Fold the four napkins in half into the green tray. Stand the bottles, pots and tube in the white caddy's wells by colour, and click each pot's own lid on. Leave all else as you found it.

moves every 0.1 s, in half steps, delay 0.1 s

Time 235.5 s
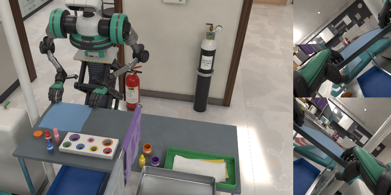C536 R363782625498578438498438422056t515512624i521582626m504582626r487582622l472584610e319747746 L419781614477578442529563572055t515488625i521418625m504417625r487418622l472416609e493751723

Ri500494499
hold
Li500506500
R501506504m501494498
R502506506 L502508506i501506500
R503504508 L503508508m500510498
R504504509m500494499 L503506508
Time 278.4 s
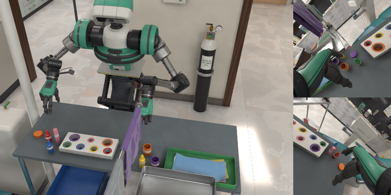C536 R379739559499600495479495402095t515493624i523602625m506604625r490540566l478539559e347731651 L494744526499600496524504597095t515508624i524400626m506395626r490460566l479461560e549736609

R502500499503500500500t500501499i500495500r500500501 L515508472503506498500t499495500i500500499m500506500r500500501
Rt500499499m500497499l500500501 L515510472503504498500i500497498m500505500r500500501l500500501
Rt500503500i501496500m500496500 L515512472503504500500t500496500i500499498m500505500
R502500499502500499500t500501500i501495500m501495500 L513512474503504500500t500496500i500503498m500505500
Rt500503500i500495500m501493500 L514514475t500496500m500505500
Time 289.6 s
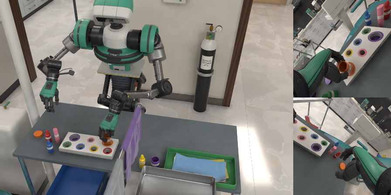C536 R379739558500600500479500402047t515516625i524578625m506578625r490540566l479539559e349731647 L450761523500600500553500585033t516478624i524430625m506432625r490457556l478458551e523739598

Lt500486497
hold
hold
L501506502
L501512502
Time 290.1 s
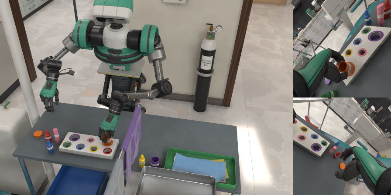C536 R379739558500600500479500402047t515516625i524578625m506578625r490540566l479539559e349731647 L450762523500600500553500585033t515478624i524430625m506432625r490457556l478458551e523739598

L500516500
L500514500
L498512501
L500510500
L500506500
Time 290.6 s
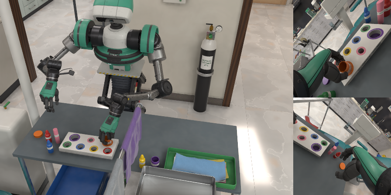C536 R379740558500600500479500402047t515516625i524578625m506578625r490540566l479539559e349731647 L450766523500600500553500585033t515478624i524430625m506432625r490457556l478458551e524740599

L501504502
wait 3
Lt501493499i499504499m500503499
Lt501500500i500501500m500501500
Lt500501500i500499500m500499500
Lt500502500i500499500m500498500
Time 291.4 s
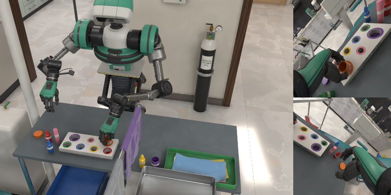C536 R379740558500600500479500402047t515516625i524578625m506578625r490540566l479539559e349731647 L451766524500600500553500585035t515480624i524429625m506431625r490457556l478458551e524740600

Lt500502500i500498500m500498500
Lt500503500i500497500m500497500
Lt500504500i500495500m500493500r500502504l500502502
Lt500503500r500501503l501503503
Lr500502506l501502505
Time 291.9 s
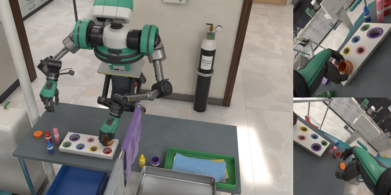C536 R379739558500600500479500402047t515516625i524578625m506578625r490540566l479539559e349731647 L451767524500600500553500585044t515484624i524424625m506424625r490458558l478460552e524741600

Lr500501505
L500494500r500500504l500500503
L500488500r500500502
L500476500r500500502l500500502
L500466500
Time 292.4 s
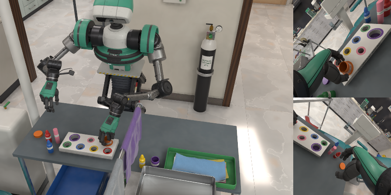C536 R379739558500600500479500402047t515516625i524578625m506578625r490540566l479539559e349731647 L451765524500600500553500585047t515485624i524423625m506422625r490459564l479461557e524740599

L500468500r500500502l500500502
L498482501r500501501
hold
hold
hold
R498498504 L507488495500498500500i500499500m500499500
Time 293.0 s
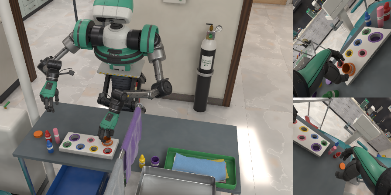C536 R379740558500600500479500402047t515516625i524578625m506578625r490540566l479539559e349731647 L450760524500600500553500585047t515485624i524423625m506422625r490460566l478461560e523739598

R495498503 L511476492500496500500t500501500
R493500505 L516468489500496500500
R492500506 L520468486500496500500i500499500m500499500
R490500507 L524472486500494500500
R490498507t500501500 L529478482500492500500t500501500i500498500m500499500
